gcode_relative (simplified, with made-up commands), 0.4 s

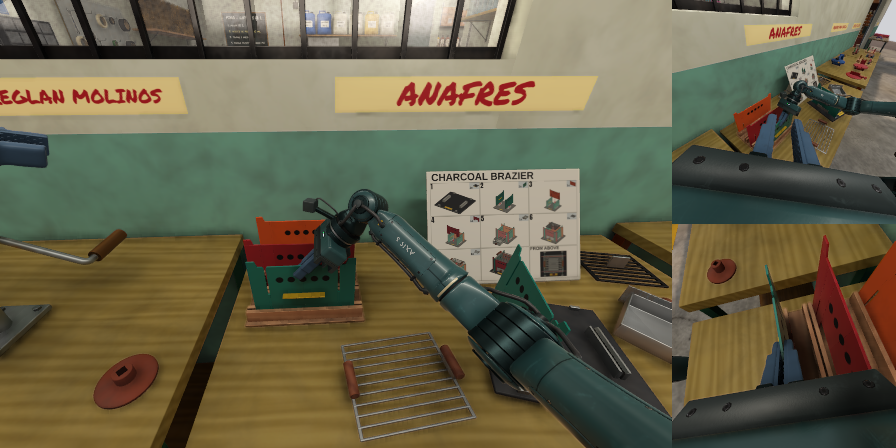R 574 50 153, 0 67 -74, 100 0 1, 3. L 402 283 472, 56 -76 -32, -82 -55 -13, 22. Base. Camera 120 -5 546, 85 -5 -52, -5 -100 0

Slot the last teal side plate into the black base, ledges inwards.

T1 G91 G1 X0.6 Y0.3 Z71.3 A0.0 B-0.2 C0.1 S0.0
